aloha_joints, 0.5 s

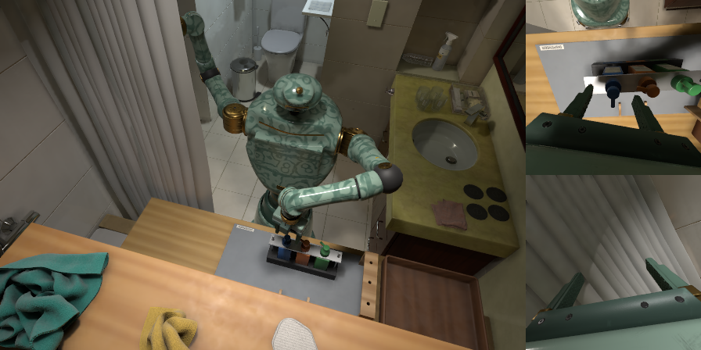R joints 101 140 -13 110 -97 77 14, 108 -548 674, 87 -48 14, -40 -85 -35, 110. L joints 127 23 -114 103 -92 88 -150, 458 85 199, 0 0 -100, 27 96 0, 69. Torso joints 299. Base. Camera 1043 144 1213, -62 -17 -76, -28 96 2
[2.213, 0.407, -1.988, 1.802, -1.614, 1.530, -2.624, 0.63, 1.759, 2.437, -0.225, 1.927, -1.699, 1.338, 0.247, 1.00, 0.299, 0.000, 0.000, 0.000]

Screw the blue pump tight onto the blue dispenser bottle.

[2.214, 0.410, -1.981, 1.798, -1.610, 1.540, -1.613, 0.63, 1.765, 2.436, -0.231, 1.933, -1.701, 1.337, 0.248, 1.00, 0.301, 0.000, 0.000, 0.000]
